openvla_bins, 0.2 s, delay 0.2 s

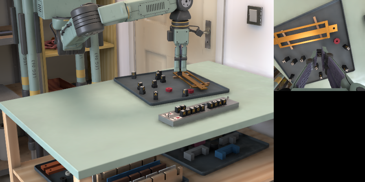R 162 -94 1720, 2 95 31, 6 31 -95, 12. Base. Camera 534, -2 -95 -31

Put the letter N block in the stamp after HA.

127 141 88 128 108 121 16 128 128 128
